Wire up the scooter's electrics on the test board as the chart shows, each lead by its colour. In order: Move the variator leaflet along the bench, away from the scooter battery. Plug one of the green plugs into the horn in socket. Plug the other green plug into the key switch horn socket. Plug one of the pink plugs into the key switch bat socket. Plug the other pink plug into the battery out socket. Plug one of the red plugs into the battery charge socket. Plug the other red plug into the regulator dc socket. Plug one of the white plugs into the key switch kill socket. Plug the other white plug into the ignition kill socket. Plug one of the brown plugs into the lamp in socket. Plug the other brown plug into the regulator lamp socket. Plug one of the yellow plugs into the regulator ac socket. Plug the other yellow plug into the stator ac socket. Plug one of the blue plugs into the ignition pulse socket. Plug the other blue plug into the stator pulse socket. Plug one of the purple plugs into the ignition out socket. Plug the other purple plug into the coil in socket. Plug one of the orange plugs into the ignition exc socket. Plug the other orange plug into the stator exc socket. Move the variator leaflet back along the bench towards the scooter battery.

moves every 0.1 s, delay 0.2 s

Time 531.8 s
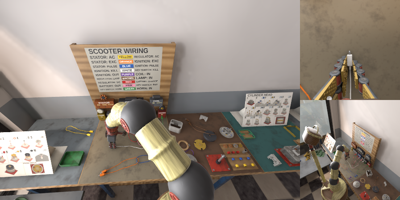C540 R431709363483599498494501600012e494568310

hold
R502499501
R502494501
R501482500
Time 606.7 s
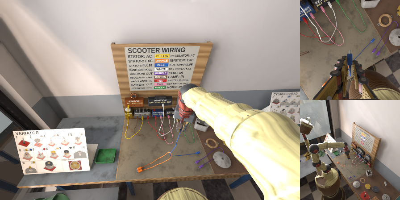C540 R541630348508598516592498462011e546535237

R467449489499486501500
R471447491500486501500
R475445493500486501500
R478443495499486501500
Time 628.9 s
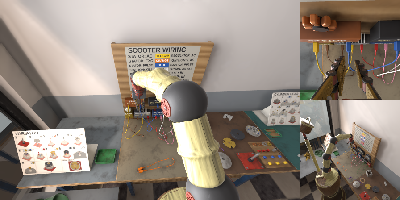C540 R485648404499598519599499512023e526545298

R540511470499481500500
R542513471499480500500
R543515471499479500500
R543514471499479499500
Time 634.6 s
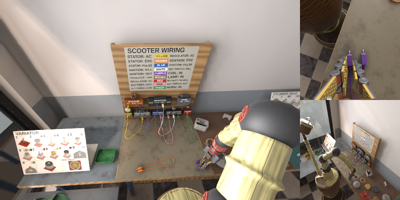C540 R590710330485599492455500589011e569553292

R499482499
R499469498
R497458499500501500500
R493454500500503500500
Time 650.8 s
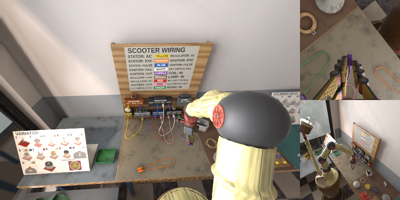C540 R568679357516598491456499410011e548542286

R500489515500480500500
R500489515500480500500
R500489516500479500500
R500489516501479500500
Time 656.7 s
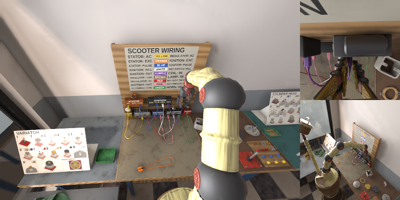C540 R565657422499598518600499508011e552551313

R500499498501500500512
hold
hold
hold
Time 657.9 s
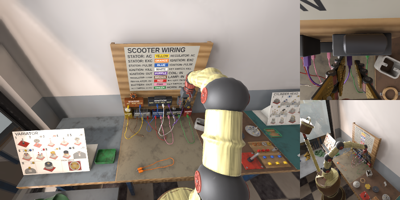C541 R566657421499598519600499508023e552550311

R500481480
R497479471500498500500
R493482464500496500500
R486490461499491500500
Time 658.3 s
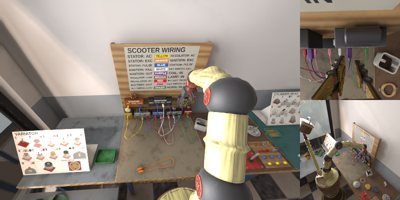C541 R566651414499598519600499509023e551546303

R479499460499487500500
R472507461499484500500
R469513462499482500500
R467515462498480500500
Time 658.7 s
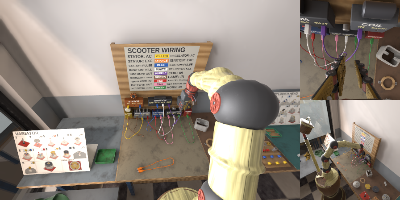C540 R559650399496598518597499525023e548541291

R467516463498479500500
R467516463499479500500
R467516462499480500500
R467515462499480500500
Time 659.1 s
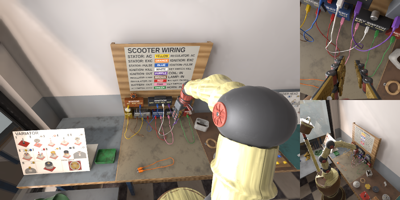C540 R546657384492599515586499551023e546539282

R468515462499480500500
R468516463499480500500
R468517463499480500500
R468516464499480500500
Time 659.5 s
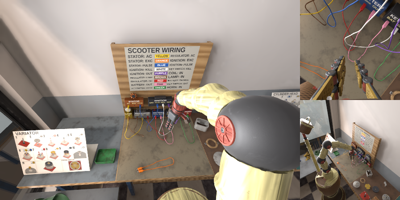C540 R533664370490599512569498572023e543538275

R468516463499480500500
R468515463499480500500
R468515463499480500500
R468516463499480500500
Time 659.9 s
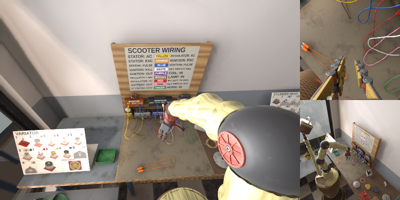C540 R518672354488599508543498590023e542538269

R468516463499480500500
R469516463499479500500
R469516463499479500500e494501500
R469516463499480500500e493501502
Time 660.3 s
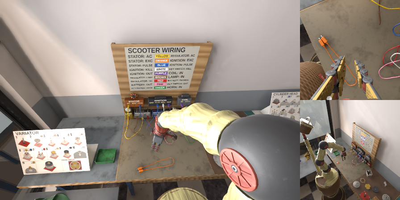C540 R507678341488599504520498598023e540538266

R469515465500481501500e492501502
R473514467499482501500
R477511473499485501500
R483507480499489501500
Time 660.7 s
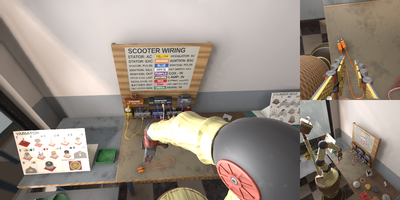C540 R494686326489599500490499600023e538539266

R489504487500493501500
R495501494
hold
R501498500
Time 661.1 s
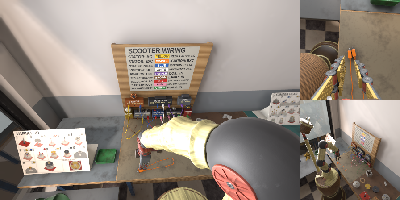C540 R490688321489599499482499598023e537540267

hold
hold
hold
hold
R502499500
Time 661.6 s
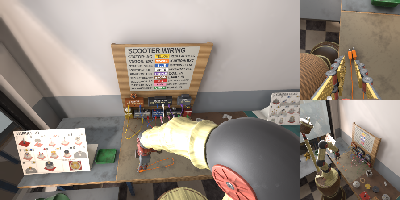C540 R489688321488599499482499598023e537540267

R503499500
hold
hold
hold
R494505498500499500500
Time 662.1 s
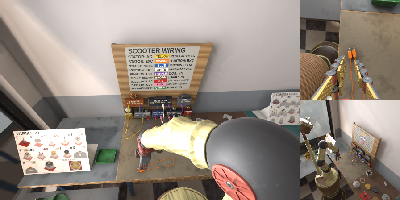C540 R490688321488599499482499598023e537540267

R486514496500498500500
R478523493500497500500
R474528492500497500500
R476530492
R482530494500498501500
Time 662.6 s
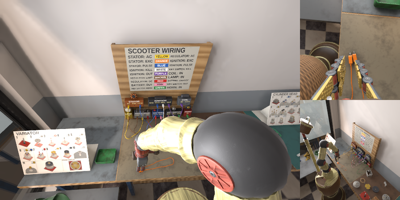C540 R483695320489599498479499598023e529543274

R491526496
R498520498
R502513499
R505508500
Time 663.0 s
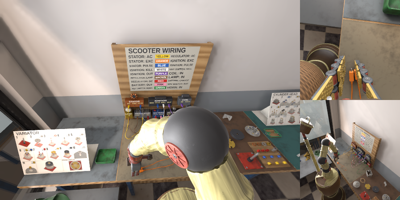C540 R477707318489599498477500597023e521548281

R510503501
R515501502
R518499503
R519499503
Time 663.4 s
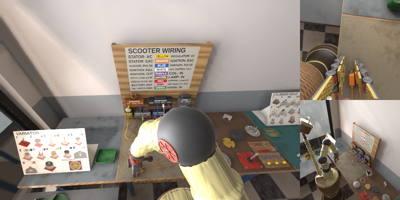C540 R479710318488599498477499597023e521550282

R519498504
R518499503
R515499503
R512499502
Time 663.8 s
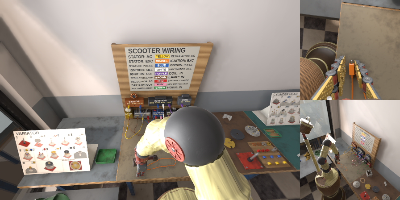C540 R486710320488599498477500597023e525549282

R508499501
hold
hold
hold
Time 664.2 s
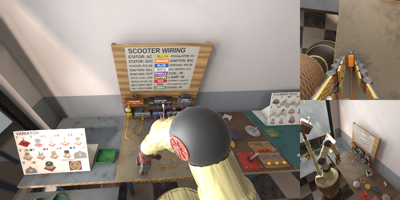C540 R490710321488599498477499597023e526549282

R501501500
R501503501500501500500
hold
R501503501500501500477
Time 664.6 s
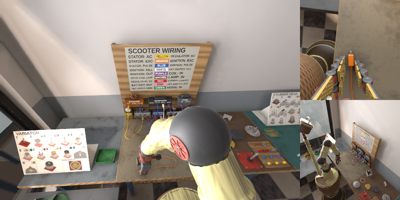C540 R490710321488599498477500597023e526549283

hold
R501503500501500501500
hold
hold
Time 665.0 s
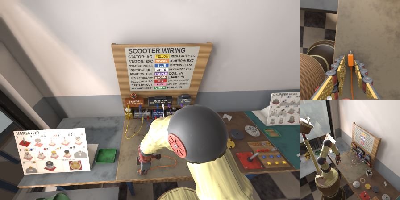C540 R490710321489599497479501598022e525549284

hold
R500502502
hold
hold
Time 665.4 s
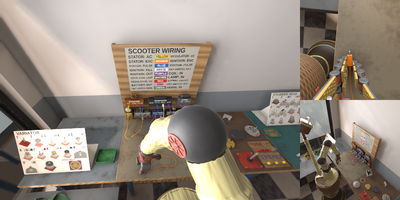C540 R490711321489599497479501598012e525550284

hold
hold
hold
R500498502
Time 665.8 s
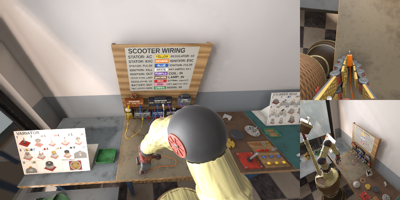C540 R490711321489599497478501598011e525550284

R500493502
R501481500
R501468499
R502457501500501500500
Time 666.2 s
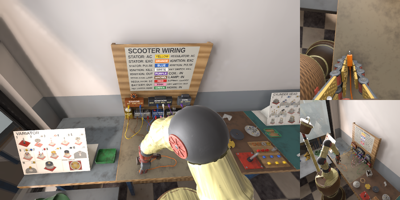C540 R490708321488599498478499598011e527548280

R502453505500504500500
R503457512500508500500
R504464519499512500500
R506473526499516500500
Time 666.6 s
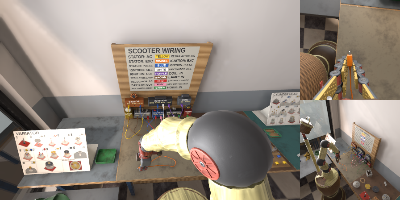C540 R490693323488599499482499598011e535541270

R507479531500519499500
R508483533500520499500
R508483533500521500500
R508483532501521500500
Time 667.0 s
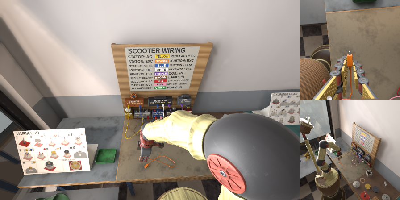C540 R492682335488599501507500600011e536539270

R508484532501521500500
R508483533501521500500
R508484533500521500500
R508483533501521500500
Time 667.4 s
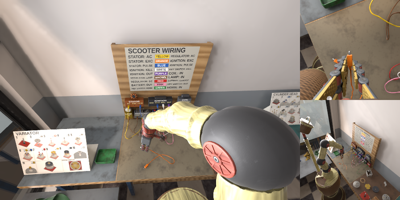C540 R495677347488599504532500595011e536539274

R508483533501521500500
R508483532501521500500
R508483532500521500500
R508483532500521500500
